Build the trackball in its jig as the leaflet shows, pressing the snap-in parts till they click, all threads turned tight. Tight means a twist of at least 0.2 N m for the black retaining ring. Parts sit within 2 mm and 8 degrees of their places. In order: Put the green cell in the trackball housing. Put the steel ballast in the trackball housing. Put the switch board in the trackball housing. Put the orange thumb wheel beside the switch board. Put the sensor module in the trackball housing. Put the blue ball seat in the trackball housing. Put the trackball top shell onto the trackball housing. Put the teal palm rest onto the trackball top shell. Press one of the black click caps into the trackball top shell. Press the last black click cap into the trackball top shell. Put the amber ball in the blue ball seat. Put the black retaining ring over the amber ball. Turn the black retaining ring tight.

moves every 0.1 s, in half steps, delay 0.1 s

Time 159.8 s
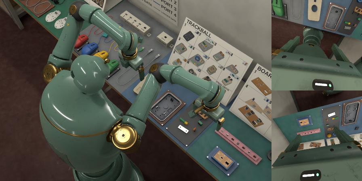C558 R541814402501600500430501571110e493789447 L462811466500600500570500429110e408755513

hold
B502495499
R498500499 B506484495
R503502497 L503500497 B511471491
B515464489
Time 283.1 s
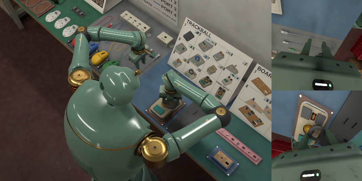C558 R504872457500600498598500481056e552810404 L467863513500600500429500430036e397813530

R486500508
R497500501
hold
hold
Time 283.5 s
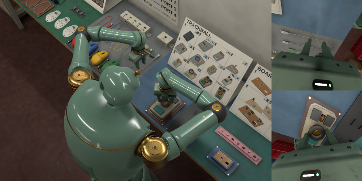C558 R499872460499600499598500481056e550811408 L467863513500600500429500430036e397813530

hold
R498502499
R498506499
R498512499
R498518499
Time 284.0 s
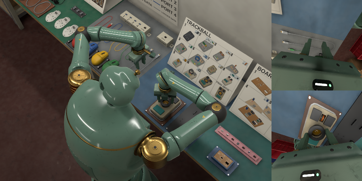C558 R499873460499600499598500481056e550812408 L467863513500600500429500430036e397813530

R498516499
R498510499
hold
hold
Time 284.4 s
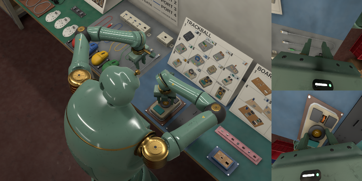C558 R499876460500600499598500481056e549814409 L467863513500600500429500430036e397813530

hold
R501502498502548501500
R501502498502596501500
R501502498500616500500
R501502498499616502500
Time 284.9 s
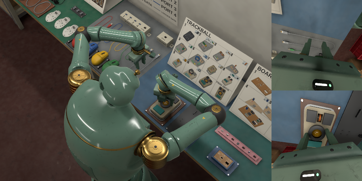C558 R499876460500600500586500449056e550816408 L467863513500600500429500430036e397813530

R501502498499616502500
R501502498500608500500
R500502500502568501500
hold
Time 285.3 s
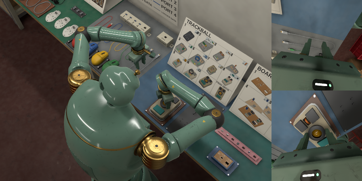C558 R499876460500600499520499402056e549824407 L467863513500600500429500430036e397813530

hold
hold
R500502500500500500510
R500502500500500500507
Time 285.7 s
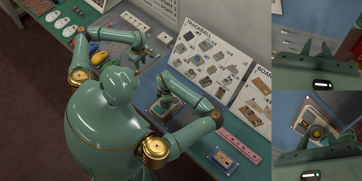C558 R499876460500600499509499400056e549825407 L467863513500600500429500430036e397813530

R500502500502500501500
hold
R501498498500486500500
R500496500500460500500
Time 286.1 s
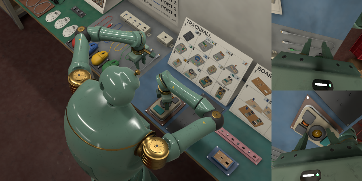C558 R499876460500600500510500400063e549825407 L467863513500600500429500430036e397813530

R498494499500432500500
R498494499500408500500e502474505
R498498499500396500500
R499500502500392500500
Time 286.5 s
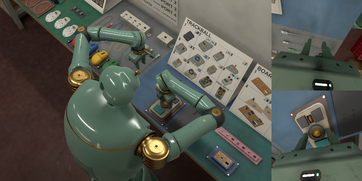C558 R499876460500600499561500421063e549820407 L467863513500600500429500430036e397813530

R498498499500390500500
R498498499500390500500
R498498499500392500500
R498500499500390500500
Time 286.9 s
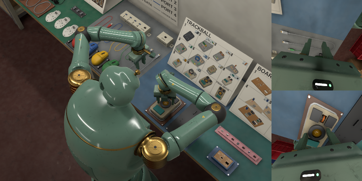C558 R499876460500600499600500490063e550813409 L467863513500600500429500430036e397813530

R498500499500390500500
R499498497500390500500
R499498497500390500500e499478502
R498498499500390500500
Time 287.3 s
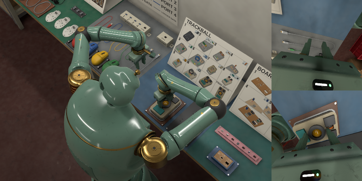C558 R499876460500600499574500567063e549806410 L467863513500600500429500430036e397813530

R498500499500390500500
R499498497500390500500
R499498497499390502500
R499498497499390502500
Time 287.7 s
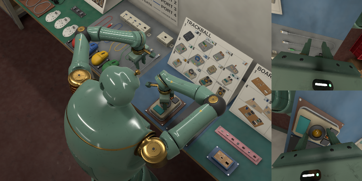C558 R499875460500600500502500600063e548801411 L467862513500600500429500430036e397813530

R501500498500390500500
R501500498500390500500
R499498497500392500500
R499498497500390500500
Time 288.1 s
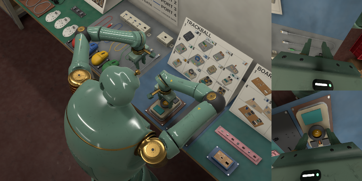C558 R499876459500600499428500569063e547795411 L467863513500600500429500430036e397813530

R500498500500392500500
R501500498500398500500
R501500498500424500500
R501500498500466500500
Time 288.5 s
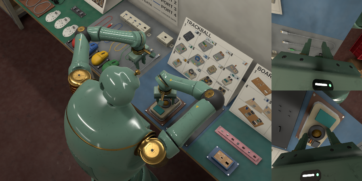C558 R499876459500600500400500500063e545791412 L467863513500600500429500430036e397813530

R500498500500492500483
hold
hold
hold
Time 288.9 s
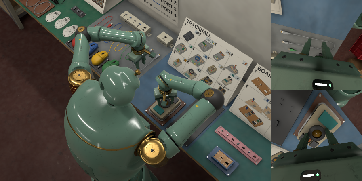C558 R499876459500600499400500491056e545790412 L467863513500600500429500430036e397813530

R498498499500526500500
R498498499500572500500e509518495
R498498499500602500500
R497498501500614500500
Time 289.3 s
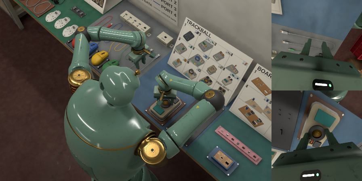C558 R499876459500600499403500526056e546792412 L467862513500600500429500430036e397813530

R497498501500614500500
R500498500500614500500
R500498500500614500500
R500498500500614500500
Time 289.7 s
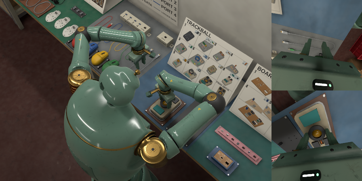C558 R499876459500600499455501589056e547797411 L467863513500600500429500430036e397813530

R500500500500616500500
R500498500500616500500
R502498501500614500500
R502498501500614500500
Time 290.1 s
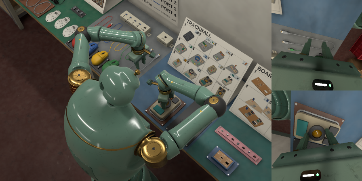C558 R499876460499600500539501592056e548802410 L467863513500600500429500430036e397813530

R501498498498614499500
R501500498498616499500
R501498498500616500500e502536494
R501498498500614500500
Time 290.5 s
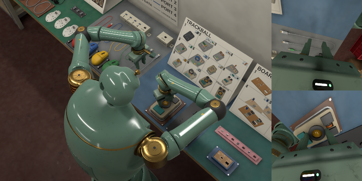C558 R499876460500600499595501531056e549808409 L467863513500600500429500430036e397813530

R501498498500614500500
R501500498500614500500
R501500498500614500500
R501498498500616500500
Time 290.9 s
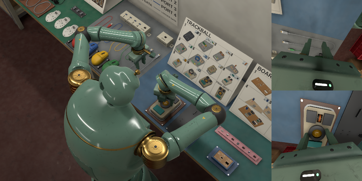C558 R499876460500600500586500449056e550815408 L467863513500600500429500430036e397813530

R501498498500614500500
R499498497500614500500
R499498497500590500500
R498498499500542500500
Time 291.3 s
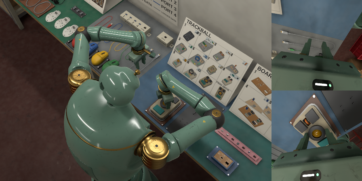C558 R499876460500600500519500402056e549823407 L467863513500600500429500430036e397813530

R500498500
hold
hold
R500498500500500500510
R500498500500500500507
